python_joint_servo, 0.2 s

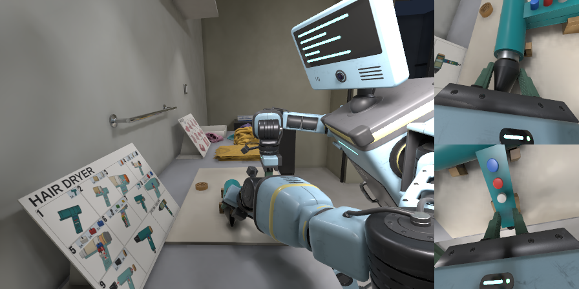R joints 131 18 -90 110 -83 90 -96, 427 -21 80, 0 0 -100, 13 -99 0, 26. L joints 123 59 -99 120 -105 31 -30, 539 133 59, 43 -65 -63, -86 -8 -51, 52. Torso joints 295. Base. Camera 441 748 424, 21 -95 -23, -98 -21 -5
right.servo_j([2.281, 0.322, -1.571, 1.917, -1.453, 1.568, -1.679])
right.gripper.move(0.026)
left.servo_j([2.138, 1.025, -1.727, 2.097, -1.825, 0.539, -0.521])
left.gripper.move(0.052)
torso.move(0.295)
base.move(0.000, 0.000, 0.000)

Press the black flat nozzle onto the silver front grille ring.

right.servo_j([2.280, 0.323, -1.594, 1.918, -1.462, 1.545, -1.679])
left.servo_j([2.156, 1.023, -1.747, 2.094, -1.819, 0.530, -0.521])
left.gripper.move(0.043)
